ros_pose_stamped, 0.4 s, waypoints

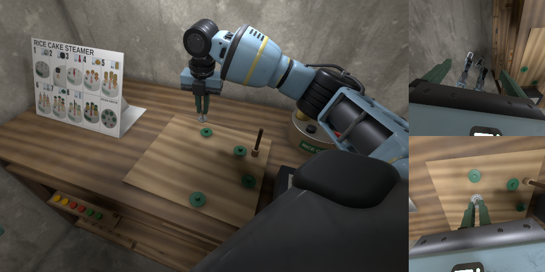R 572 -334 160, 0 0 -100, -77 -64 0, 10. L 376 163 291, 0 0 -100, 28 -96 0, 110. Base. Head -36 45. Camera 170 -48 535, 57 -42 -71, -59 -81 0
right_pose: {position: {x: 0.5721, y: -0.3336, z: 0.1596}, orientation: {x: 0.906, y: -0.424, z: 0.002, w: 0.001}}
right_gripper: {position: 0.0105}
left_pose: {position: {x: 0.3761, y: 0.1630, z: 0.2909}, orientation: {x: 0.990, y: 0.140, z: -0.001, w: 0.001}}
left_gripper: {position: 0.1100}
base: {forward: 0.0000, left: 0.0000, turn_left: 0.000}
head: {pan: -0.630, tilt: 0.786}

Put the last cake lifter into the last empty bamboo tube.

right_pose: {position: {x: 0.5044, y: -0.4627, z: 0.1937}, orientation: {x: 0.906, y: -0.424, z: 0.000, w: 0.003}}
right_gripper: {position: 0.0075}
head: {pan: -0.629, tilt: 0.786}
